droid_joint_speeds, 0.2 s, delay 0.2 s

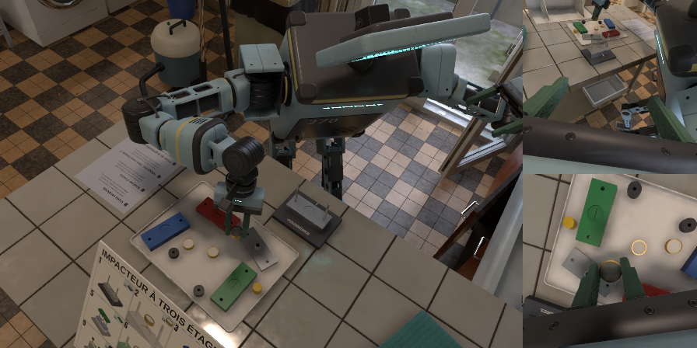R joints 123 73 -79 124 -98 95 67, 464 -364 110, 31 -10 -94, -30 -95 0, 29. L joints 61 64 19 123 -40 92 -25, 316 283 286, 5 -89 -45, -100 -3 -3, 110. Torso joints 388. Base. Camera 949 -439 950, -60 15 -78, 16 98 6

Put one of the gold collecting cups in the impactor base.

[0.25, -0.51, 0.02, 0.23, 0.27, 0.20, 0.63, 0.79, -0.01, -0.01, 0.00, 0.00, 0.00, 0.00, 0.00, 0.00, 0.002, 0.000, 0.000, 0.00]
